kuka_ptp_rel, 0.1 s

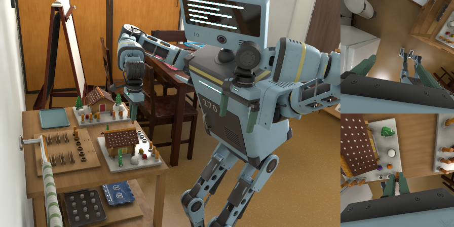R joints 140 44 -111 122 103 -78 79, 416 -186 101, 0 -1 -100, -10 -99 0, 11. L joints 23 126 35 126 -43 90 -132, 316 295 289, 0 0 -100, 0 -100 0, 110. Torso joints 415. Base. Camera 1024 932 740, -52 -73 -43, -83 55 8

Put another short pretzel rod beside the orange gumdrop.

R: PTP_REL {A1 -0.67, A2 0.14, A3 -0.42, A4 1.60, A5 -1.30, A6 0.71, A7 1.59}
R: GRIP(10.3)
